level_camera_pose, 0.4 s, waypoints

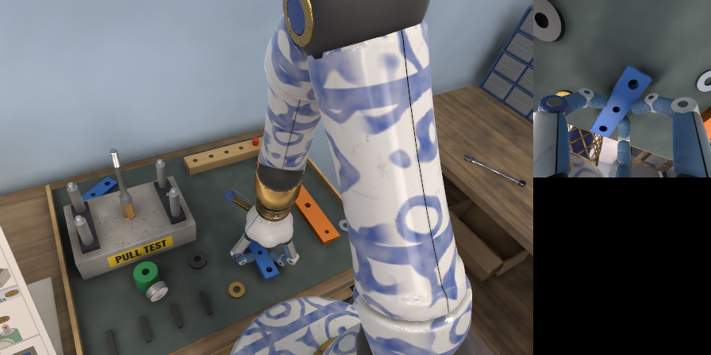R 68 642 391, 0 100 0, 89 0 45, 30, tips 0 -29 133, 16 12 130, -16 13 130. Base. Camera 1453, 8 73 68, 99 -11 0
R517661348500600500589500545030t500500500i500500500m500500500 B500500500

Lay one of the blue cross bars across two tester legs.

R514637348501600499589500545015t500514493i501488497m499488497
